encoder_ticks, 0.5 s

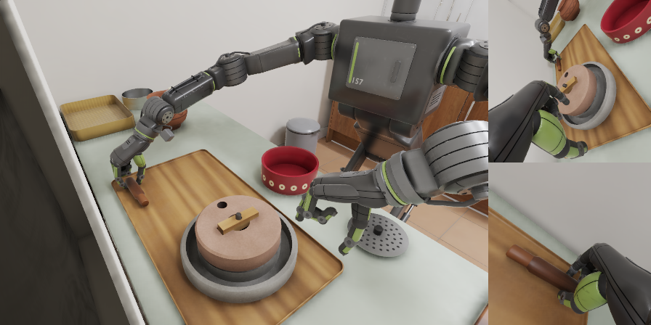R joints 73 34 -79 45 63 -40 24, 715 -349 21, 9 -2 -100, 99 -9 10, 12, tips 15 27 124, 15 64 125, 6 44 70, -10 40 62, -21 39 56. L joints 78 44 -67 75 109 -69 -68, 583 185 162, 26 -9 -96, -3 99 -10, 47, tips 15 -5 125, 15 -89 125, 6 -43 74, -10 -41 66, -21 -39 60. Torso joints 336. Base. Camera 884 337 503, -55 -63 -55, -75 66 -1
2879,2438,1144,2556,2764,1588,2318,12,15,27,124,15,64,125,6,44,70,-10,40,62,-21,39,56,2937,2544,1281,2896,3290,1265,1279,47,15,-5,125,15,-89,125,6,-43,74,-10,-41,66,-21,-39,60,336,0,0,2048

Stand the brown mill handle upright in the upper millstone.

2904,2457,1148,2602,2751,1549,2339,0,16,33,123,16,59,124,6,44,69,-10,41,61,-21,40,55,2937,2545,1281,2898,3290,1266,1280,47,15,-4,125,15,-90,125,6,-43,74,-10,-41,65,-21,-39,60,336,0,0,2048
